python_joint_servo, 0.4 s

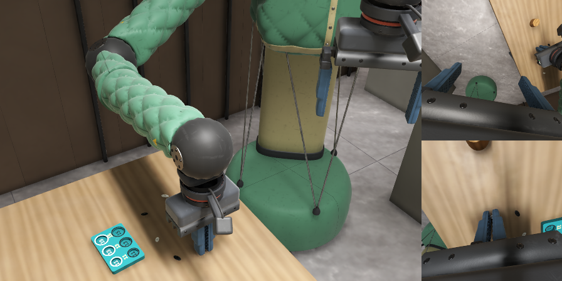R joints 69 29 -61 76 67 -102 -3, 944 -195 14, 0 0 -100, 67 -74 0, 6. L joints 98 21 -81 76 -86 104 -124, 898 25 281, 0 0 -100, 0 -100 0, 110. Torso joints 549. Camera 1439 -107 611, -79 -12 -60, -15 99 0
right.servo_j([1.200, 0.510, -1.057, 1.326, 1.163, -1.784, -0.046])
right.gripper.move(0.006)
left.servo_j([1.712, 0.374, -1.406, 1.330, -1.502, 1.807, -2.168])
left.gripper.move(0.110)
torso.move(0.549)

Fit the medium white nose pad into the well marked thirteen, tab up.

right.servo_j([1.200, 0.510, -1.057, 1.326, 1.164, -1.785, -0.046])
right.gripper.move(0.003)
